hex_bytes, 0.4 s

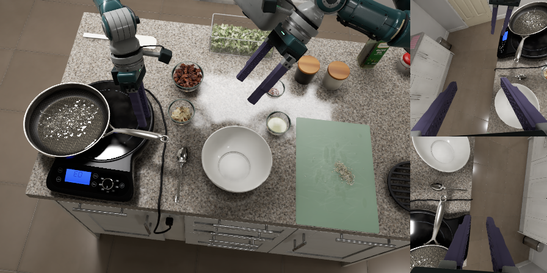R -114 795 426, 15 88 -44, -11 -43 -90, 28. L 118 668 436, -57 69 -44, -17 43 89, 80. Camera 1159, 4 90 43, 100 -4 0

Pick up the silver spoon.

8C182582F9A78D2522A6E7F082882B7118F0841000
